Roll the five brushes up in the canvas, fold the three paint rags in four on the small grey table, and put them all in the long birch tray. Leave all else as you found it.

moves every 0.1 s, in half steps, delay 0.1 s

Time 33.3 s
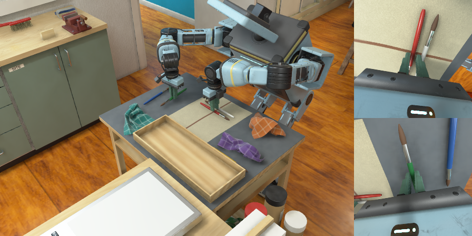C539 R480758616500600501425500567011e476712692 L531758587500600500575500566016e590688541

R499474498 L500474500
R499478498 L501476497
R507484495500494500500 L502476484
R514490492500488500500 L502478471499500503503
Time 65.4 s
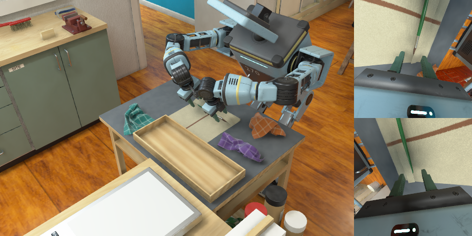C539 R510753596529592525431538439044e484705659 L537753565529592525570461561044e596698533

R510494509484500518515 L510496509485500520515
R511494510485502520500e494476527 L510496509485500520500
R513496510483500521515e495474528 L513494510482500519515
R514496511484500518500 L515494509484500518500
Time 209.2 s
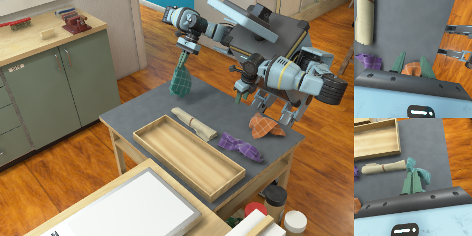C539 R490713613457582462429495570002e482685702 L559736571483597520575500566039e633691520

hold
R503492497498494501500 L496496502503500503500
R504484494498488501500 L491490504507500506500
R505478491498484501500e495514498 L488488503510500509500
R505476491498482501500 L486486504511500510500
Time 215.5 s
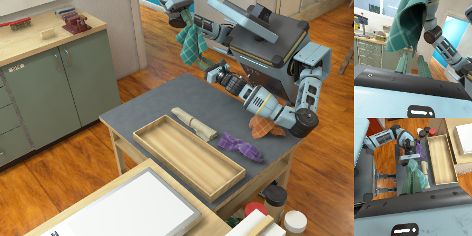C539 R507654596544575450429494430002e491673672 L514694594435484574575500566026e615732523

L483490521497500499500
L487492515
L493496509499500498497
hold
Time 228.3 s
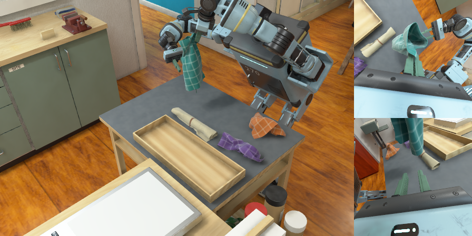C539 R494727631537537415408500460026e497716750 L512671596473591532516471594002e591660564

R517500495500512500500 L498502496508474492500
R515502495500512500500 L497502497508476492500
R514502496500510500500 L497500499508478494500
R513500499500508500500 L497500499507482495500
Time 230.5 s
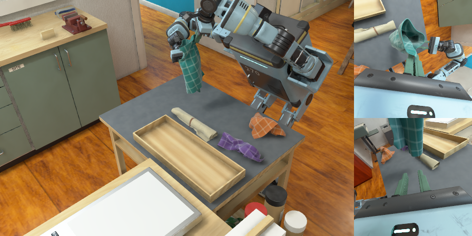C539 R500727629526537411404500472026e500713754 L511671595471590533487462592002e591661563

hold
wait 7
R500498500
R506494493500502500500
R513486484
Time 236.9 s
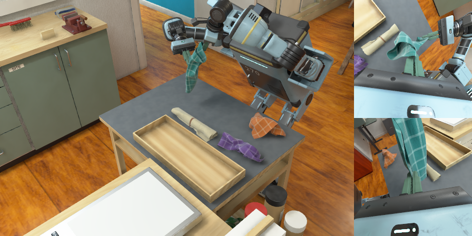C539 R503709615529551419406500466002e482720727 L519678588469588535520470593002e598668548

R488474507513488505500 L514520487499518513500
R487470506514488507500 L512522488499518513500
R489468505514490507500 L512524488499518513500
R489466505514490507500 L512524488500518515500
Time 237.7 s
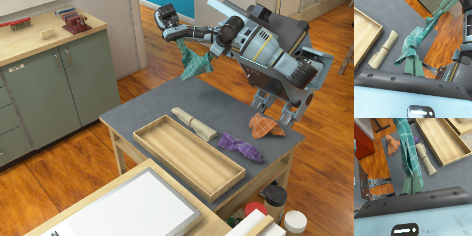C539 R497695618536570439414500449002e477709709 L525689583461581543551480583002e608681532

R494464501511490506500 L506526498500518515500
R498462496509490507500 L499528503504514520500
R503460492509492507500e503458462 L494530507509512520500
R507458486509492507500 L490532511510512524500
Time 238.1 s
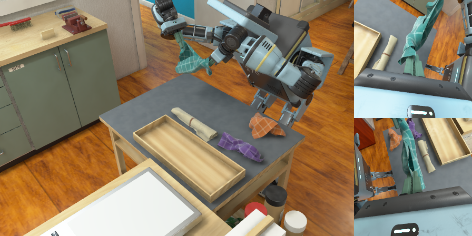C539 R497687617537576446418500443002e477703702 L525694583456576549562486577002e610687528

R509456485509492507500 L487532515511510526500
R510456483508490508500 L486532517510510524500
R510458483507492506500 L486532517510510524500
R510462483507494506500e516452462 L486530517510510524500e508544488
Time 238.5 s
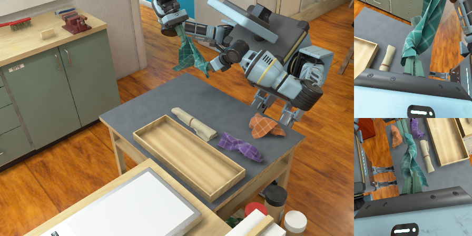C539 R499678614536581454422500438002e479694691 L522701586448563558570493571002e613698524

R511464484507494506500e520448476 L487526516509510520500
R510468487504494505500e518458481 L491520515507508517500
R507476491503496503500 L493516509506504513500
R502488495 L497510503503502507500
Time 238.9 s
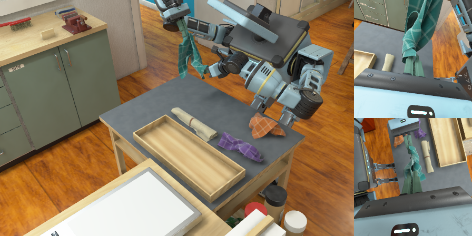C539 R501671611535584459424500435002e483684685 L520706589443551564575499566002e614707522

hold
L500502500
hold
R500498500 L500502500499500498528
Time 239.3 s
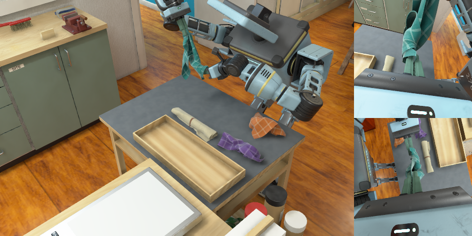C539 R501670611535585460425500434002e484682683 L519707590443550565575500566002e614709521

hold
L500500500500500500500
hold
hold
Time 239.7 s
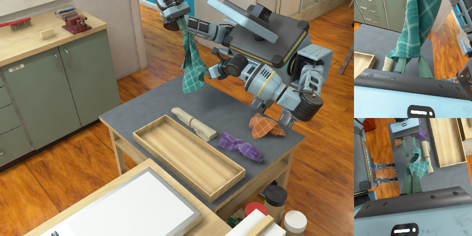C539 R501670611535585460424500434002e484682683 L519707590443550565575500566030e614709522

hold
L503510497503500501500
L507524491504500505500
L511534486507500506500
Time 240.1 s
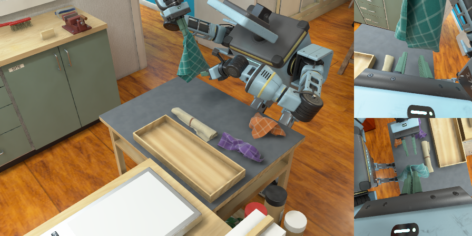C539 R501670611535585460424500434002e484682683 L520709589442549566575500566030e614710521

L513538485509500507500
L513542484509500507500
L513542484508500508500
L511536486508502508500
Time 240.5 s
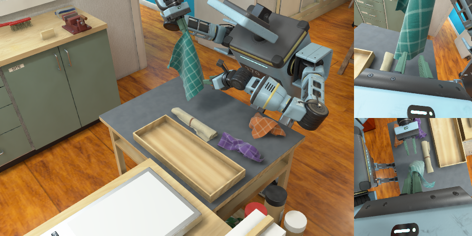C539 R501670611535585460424500434002e484682683 L523717586440542568575500566030e621719519

L509528490507500506500
L507516495
hold
hold
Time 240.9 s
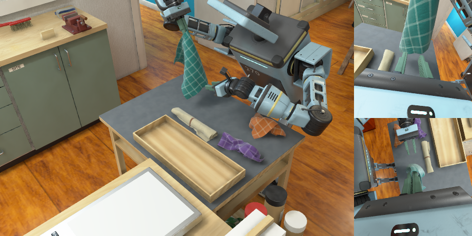C539 R501670611535585460424500434002e484682683 L524722584439537570575500566030e626726519

hold
hold
hold
hold
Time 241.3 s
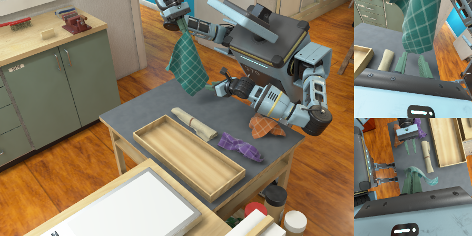C539 R501670611535585460424500434002e484682683 L524722584439537570575500566030e626726519

hold
hold
hold
hold
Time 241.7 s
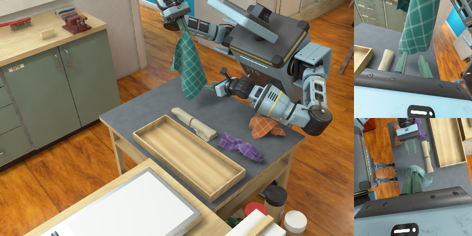C539 R501670611535585460424500434002e484682683 L524722584439537570575500566030e626726519

hold
hold
hold
hold
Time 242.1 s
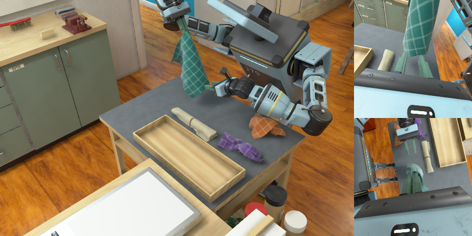C539 R501670611535585460424500434002e484682683 L524722584439537570575500566030e626726519

hold
hold
hold
hold
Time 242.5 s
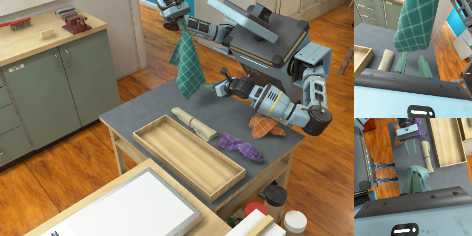C539 R501670611535585460424500434002e484682683 L524722584439537570575500566030e626726519

hold
hold
hold
hold
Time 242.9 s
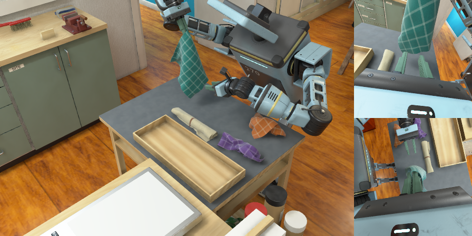C539 R501670611535585460424500434002e484682683 L524722584439537570575500566030e626726519

hold
hold
hold
hold
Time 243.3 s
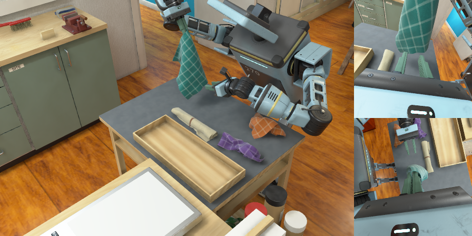C539 R501670611535585460424500434002e484682683 L524722584439537570575500566030e626726519

hold
hold
hold
hold
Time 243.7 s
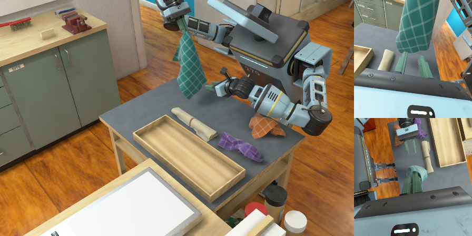C539 R501670611535585460424500434002e484682683 L524722584439537570575500566030e626726519

hold
hold
hold
hold
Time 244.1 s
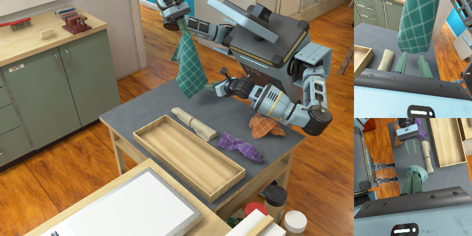C539 R501670611535585460424500434002e484682683 L524722584439537570575500566030e626726519

hold
hold
hold
hold
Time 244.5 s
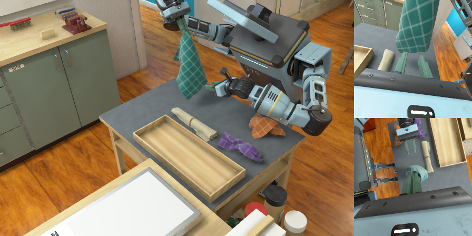C539 R501670611535585460424500434002e484682683 L524722584439537570575500566030e626726519

hold
hold
hold
hold
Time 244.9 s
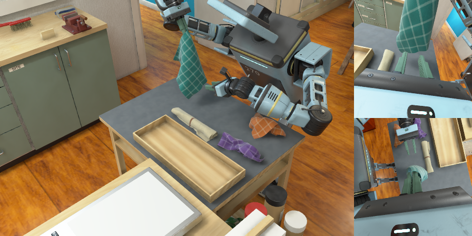C539 R501670611535585460424500434002e484682683 L524722584439537570575500566030e626726519

hold
hold
hold
hold
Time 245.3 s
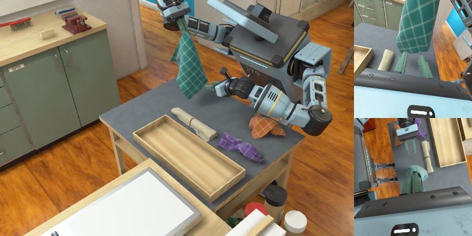C539 R501670611535585460424500434002e484682683 L524722584439537570575500566030e626726519

hold
hold
hold
hold
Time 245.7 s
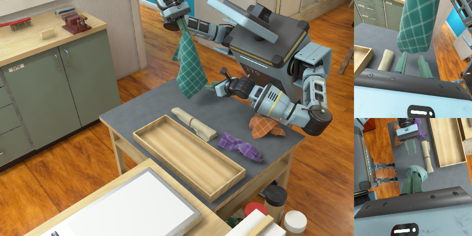C539 R501670611535585460424500434002e484682683 L524722584439537570575500566030e626726519

hold
hold
hold
hold
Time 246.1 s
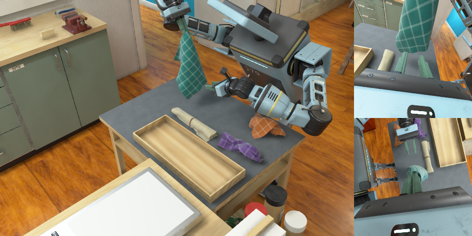C539 R501670611535585460424500434002e484682683 L524722584439537570575500566030e626726519

hold
hold
hold
hold
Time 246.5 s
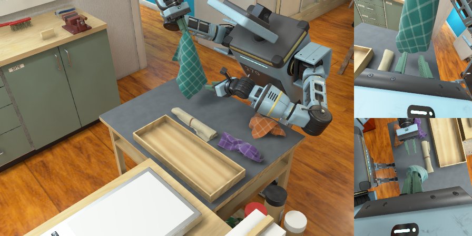C539 R501670611535585460424500434002e484682683 L524722584439537570575500566030e626726519

R500500500500494504500
R497500499498490510500
R496500500497486512500
R496500500496484515500
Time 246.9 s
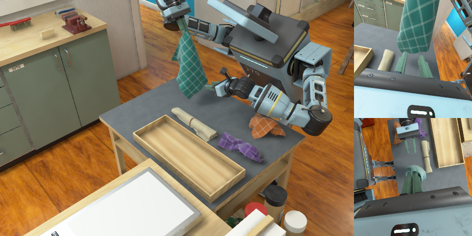C539 R501670611533586461428496431002e484682683 L524722584439537570575500566030e626726519

R496500500495482518500
R496500500493480518500
R496498500494478520500
R493498499493476523500e505486507
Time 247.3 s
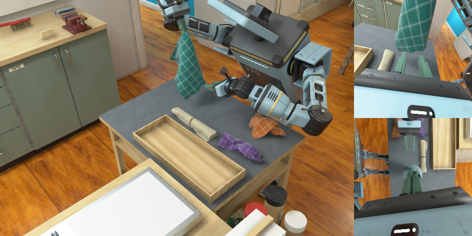C539 R500670611527588461440484422002e484681682 L524722584439537570575500566030e626726519

R493498499493476523500e507482517
R494500501491476524500
R493500499491474526500
R493498499491474526500
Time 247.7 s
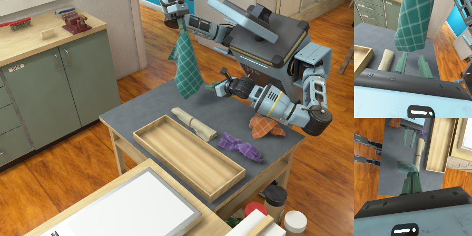C539 R498670610517590459462468413002e485679683 L524722584439537570575500566030e626726519

R493498499491472526500
R493500499491474526500
R492500497493474525500
R494498496493474525500
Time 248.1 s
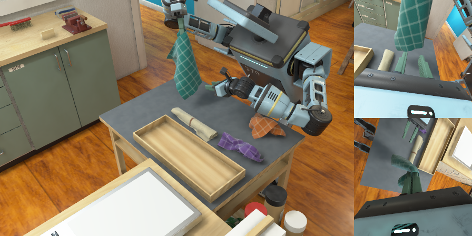C539 R497670610510590457484459410002e485679684 L524722584439537570575500566030e626726519

R497498497493476523500e500498509
R495498498494478520500
R496500500498478520500
R497502497502476521500
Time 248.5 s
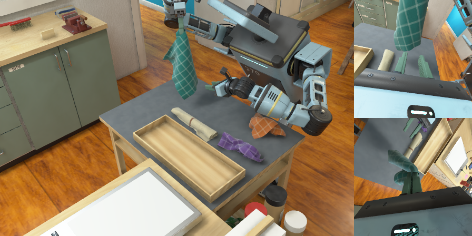C539 R495669609502589454510454412002e485679684 L524722584439537570575500566030e626726519

R498502496506476519500
R497500499507476521500
R496500500507478521500e508484503
R497500499507476521500e510478509
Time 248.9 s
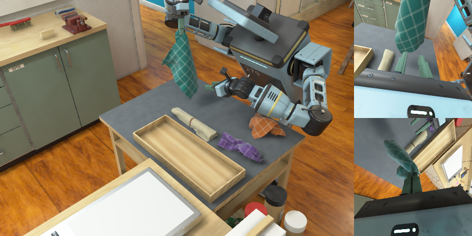C539 R495669609497590457530460413002e486678683 L524722584439537570575500566030e626726519

R497500497507476521500
R497502497507476521500
R497502497507476521500
R497500497505476522500
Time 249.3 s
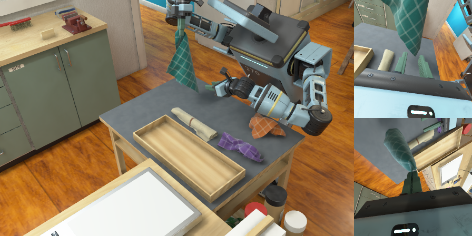C539 R494670608490591461551471419002e487675683 L524722584439537570575500566030e626726519

R497500497507476521500
R497500499506476519500
R497502497506478519500
R497502497505480517500
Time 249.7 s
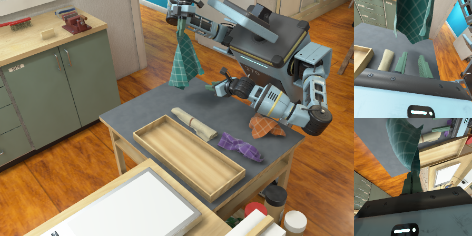C539 R493670608481591463570486430002e488674681 L524722584439537570575500566030e626726519

R498500496505482515500
R498500496505482515500e503494503
R499500498505484515500
R499500498504486514500
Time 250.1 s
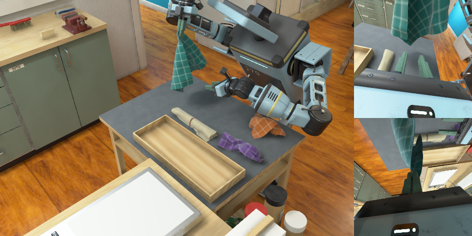C539 R493670607476590463579496439002e488674681 L524722584439537570575500566030e626726519

R499500498502488510500
R499500498503490507500
hold
R500500500501498502500
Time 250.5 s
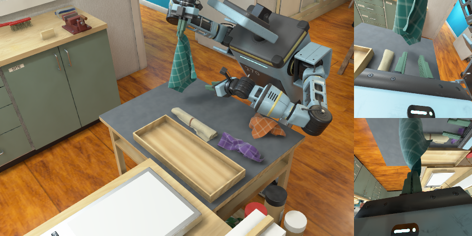C539 R493670607473589463584503446002e488673681 L524722584439537570575500566030e626726519

hold
hold
hold
hold
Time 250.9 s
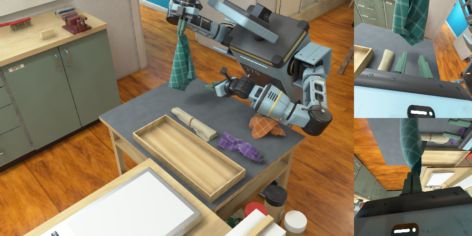C539 R493670607473589463584503446002e488673681 L524722584439537570575500566030e626726519

hold
hold
hold
hold
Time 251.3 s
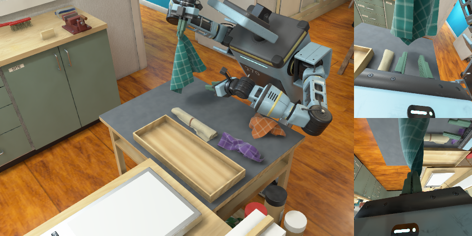C539 R493670607473589463584503446002e488673681 L524722584439537570575500566030e626726519

hold
hold
hold
hold
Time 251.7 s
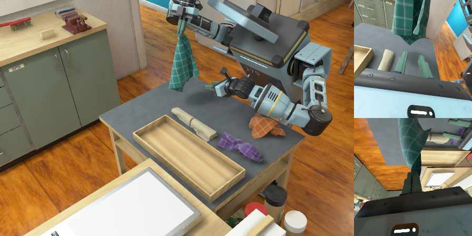C539 R493670607473589463584503446002e488673681 L524722584439537570575500566030e626726519

hold
hold
hold
hold
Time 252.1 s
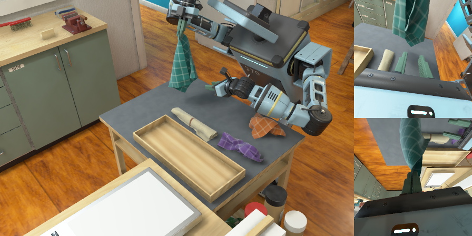C539 R493670607473589463584503446002e488673681 L524722584439537570575500566030e626726519

hold
hold
hold
hold
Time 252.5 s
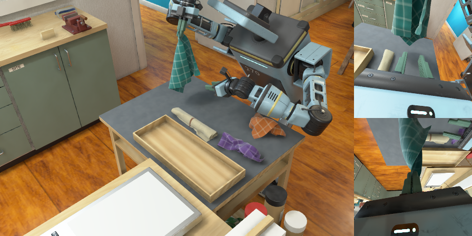C539 R493670607473589463584503446002e488673681 L524722584439537570575500566030e626726519

hold
hold
hold
hold
